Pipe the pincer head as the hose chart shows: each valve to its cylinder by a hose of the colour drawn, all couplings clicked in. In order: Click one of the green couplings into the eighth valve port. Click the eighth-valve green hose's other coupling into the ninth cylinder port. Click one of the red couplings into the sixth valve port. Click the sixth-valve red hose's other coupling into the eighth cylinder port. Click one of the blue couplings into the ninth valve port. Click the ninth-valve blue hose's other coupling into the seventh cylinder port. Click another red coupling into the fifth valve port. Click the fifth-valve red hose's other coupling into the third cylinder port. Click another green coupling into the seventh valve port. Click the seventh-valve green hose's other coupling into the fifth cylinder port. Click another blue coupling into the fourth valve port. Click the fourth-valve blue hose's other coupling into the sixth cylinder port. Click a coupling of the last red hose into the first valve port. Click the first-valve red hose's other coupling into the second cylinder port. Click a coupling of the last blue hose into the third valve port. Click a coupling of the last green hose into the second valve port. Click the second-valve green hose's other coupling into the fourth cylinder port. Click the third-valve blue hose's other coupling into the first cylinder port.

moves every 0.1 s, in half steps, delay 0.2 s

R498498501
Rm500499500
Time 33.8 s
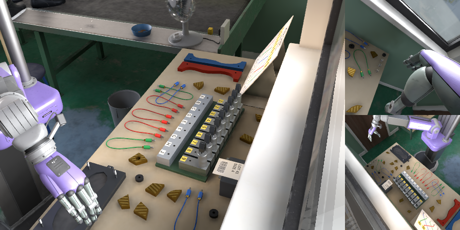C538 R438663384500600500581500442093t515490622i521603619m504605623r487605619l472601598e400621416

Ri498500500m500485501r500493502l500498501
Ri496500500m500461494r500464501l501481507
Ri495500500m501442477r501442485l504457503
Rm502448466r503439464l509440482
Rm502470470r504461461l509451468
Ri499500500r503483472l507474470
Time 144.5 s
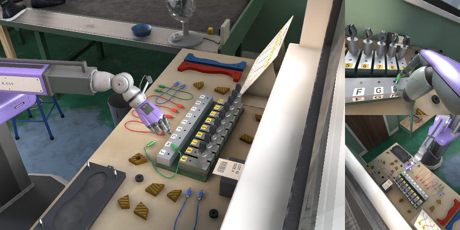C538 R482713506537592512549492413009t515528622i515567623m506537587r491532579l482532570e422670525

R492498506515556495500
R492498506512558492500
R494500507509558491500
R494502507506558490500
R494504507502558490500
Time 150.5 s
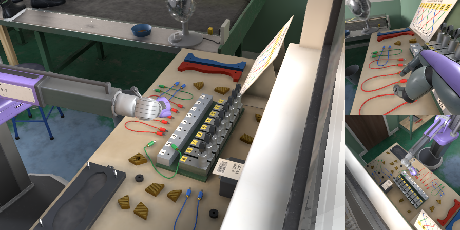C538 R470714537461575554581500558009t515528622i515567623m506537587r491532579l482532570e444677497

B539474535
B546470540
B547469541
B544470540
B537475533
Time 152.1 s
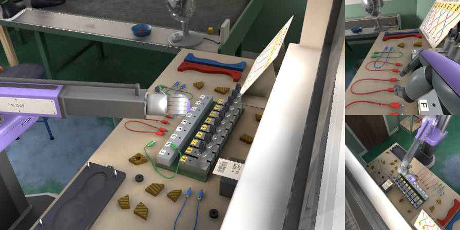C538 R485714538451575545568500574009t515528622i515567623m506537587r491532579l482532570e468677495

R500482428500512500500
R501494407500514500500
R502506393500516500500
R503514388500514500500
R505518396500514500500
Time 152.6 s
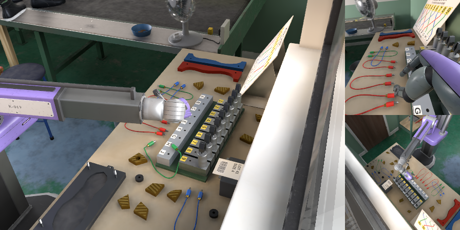C538 R486712520455574550575500566009t515528622i515567623m506537587r491532579l482532570e465675479

R505520408500512500500
R506520427500510498500
R507518441500508498500
R504510466
hold
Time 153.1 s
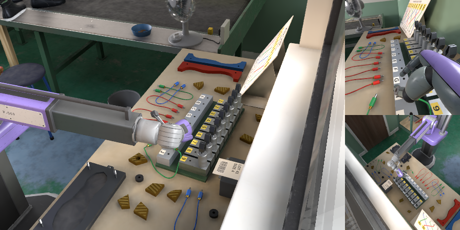C538 R488716500461574554581500559009t515528622i515567623m506537587r491532579l482532570e463680461

hold
hold
hold
R499516496505500495500
R502532491508500490500t500502500i500498500
R502538489508500490500t501505499i501494499m500499499r500499498l501500500
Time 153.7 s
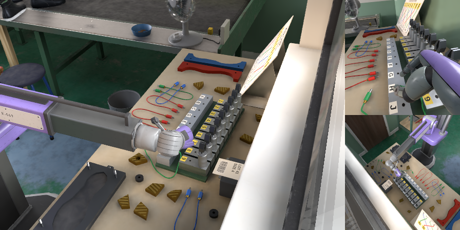C538 R489719497462574555581498558009t515528622i515567623m506537587r491532579l482532570e463682459

R502532491t500502500i500498500m500499500r500499499
R501524496t500502500i500498500
R500518498t500505498i501495499m500499499r500499498l500500499
R498514499t499500500i500501500m500501500r500500499l500501501
R496510499i500501500
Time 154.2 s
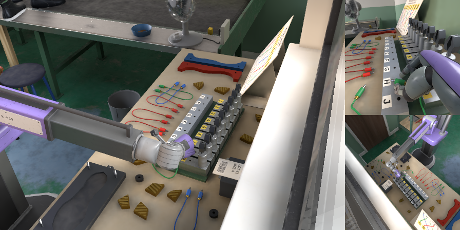C538 R490727496465574558581493558002t515532621i516562622m506536586r491531578l482532569e463691457

Rt498498501i499505501m500501501
R498506500t498502500i500497500m500499499r500500498l501500500
Rt498507498i501491498m501498496r501499496l501499496
Rt498510497i502487497l502499496
Rt498511497i502489497m500498496r500499496l502499496
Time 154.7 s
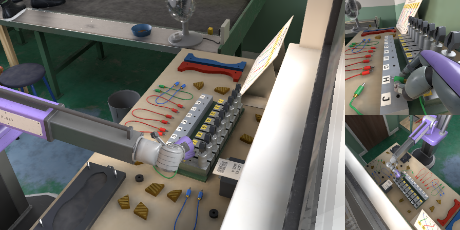C538 R490728495465574558581493558000t519536620i516562622m506536585r491531577l482532569e463692456

R497500503t497511497m500498496r500499496l502500496
R497486503497500497500i502489497m500498496r500499496l501499496
R495470505492502494500m500499496r500499496l501499496
R493462506483506490500t499508497i501491498m500499496r500499496l500499496
R491466506476508487500t501504498i500495499m500499496r500499496
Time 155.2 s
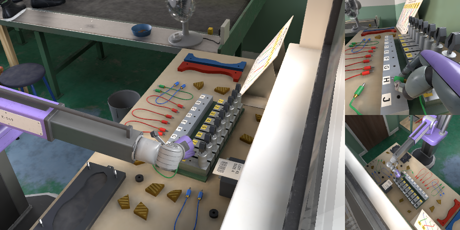C538 R490726496467576556581493558000t516537621i516561622m507533579r492530571l484531562e462689457

R493478504481506490500t501503499i500497499m500499496r500499496l500501499
R496490501m500500497r500500497
R500496498498500499500t501505499i501496499l500501501
Rm500501500r500501498
hold
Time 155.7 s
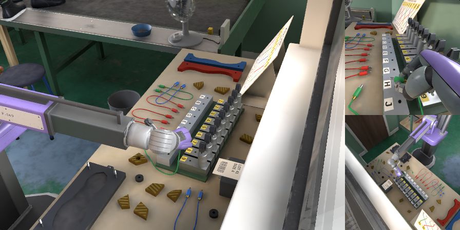C538 R489722496474584548583494555000t517536621i516562622m507532574r492529567l483531559e457681462

R494490501491502496500
R491480506474506485500
R489470513458510479500
R487470515451510474500t501506498i500494499l501500502
R487472515448508471500t502507498i500493499m500500499r500500498l501500501
R487476515450506469500t502508497i501491498m500500498r500500497l501500500
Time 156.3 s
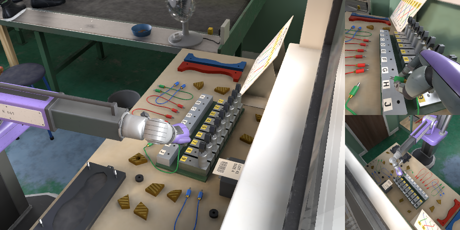C538 R489718498487595527586497552000t517537621i516562622m507533574r492529567l483531559e449671473

R487480515450504469500t501510496i501490497m500500497r500500496l500500499
R487482515450502469500t501511495i501489497l500500499
R487486515449500467500t501513495i502488497m500499498l500500499
R489492515449498467500t501512495
R491498514450494469500
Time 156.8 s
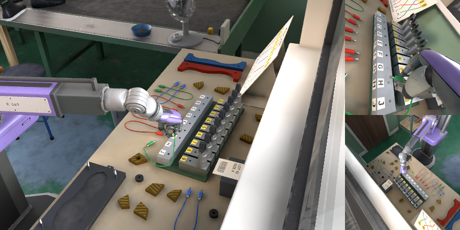C538 R487714500511599489586496550000t519538621i516561622m507533571r492529565l483531558e433665493

R493502514452492470500m500500499
R493506512457490473500
R494510508460490477500
R497516505464490480500
R499518504467490483500t500507497i501492498l501500500
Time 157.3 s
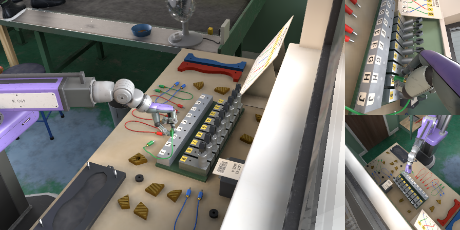C538 R486714502538578451582497558000t519538621i516561622m507532570r492529564l483531557e421672508

R500522500474490487500t499504499i500496499m500500501l501500501
R503528497485494495500m500500502r499500500l501500502
R505524497492498500500m500500503l501500503
Rm500500503r499500501
hold
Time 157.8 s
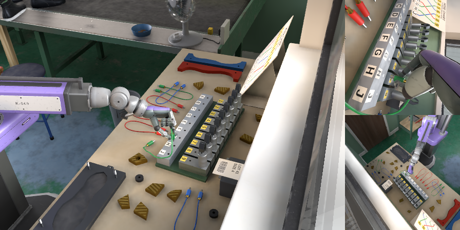C538 R488719501548564440578501563000t519537621i516562622m507532571r492529565l483531557e419681511

R498498499
hold
hold
R498504499498500499500
R498510500494500499500
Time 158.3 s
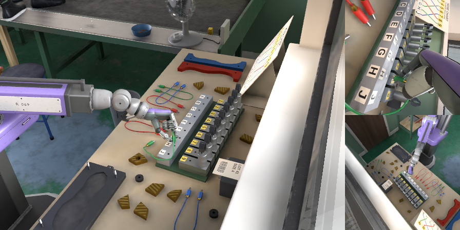C538 R488720501548564439578502563000t518537621i516562622m507532574r492529566l483531559e419682511

R498512500
R500508498
R499506496
R500504498
hold
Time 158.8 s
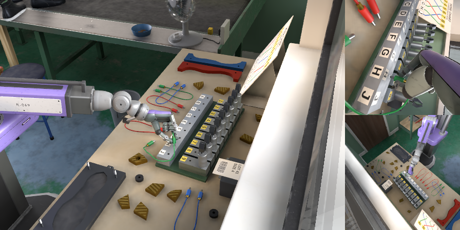C538 R488722501548562438578503563000t518537621i516562622m507532574r492529566l483531559e419684512

hold
hold
R498500499
hold
R498500499
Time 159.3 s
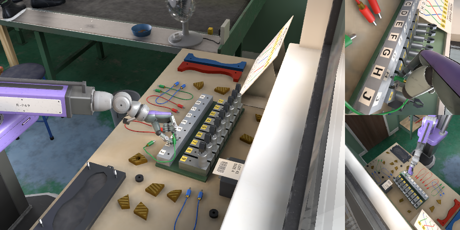C538 R488723501548562438578503563000t518537621i516562622m507532574r492529566l483531559e419684512

hold
hold
R500502498
hold
R500504498
R498506499t501506498i501494499l501500502
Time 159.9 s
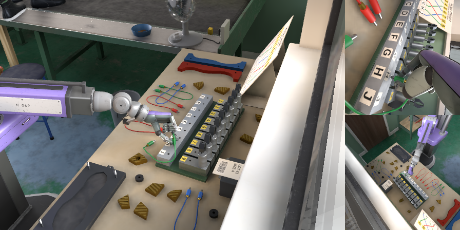C538 R488723501548562438578503563000t517537621i516562622m507532574r492529566l483531559e419685512

Rt502508497i501492499m500500499r500500498l501500500
Rt502509496i501491498m500500498r500500497
Rt502507497i501493498m500500497l500500499
Rt502509496i501492498
Rt502510496i501490498r500500498
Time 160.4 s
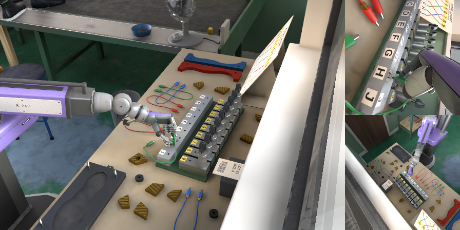C538 R488724501548562438578503563000t517538621i516562622m507532572r492529566l483531558e419685512

Rt503516493i502484495l501500500
R499500496i503482495
R499502496t503517492i503481494m500500499l501500500
R497504497i503482495
R497506497t503517493
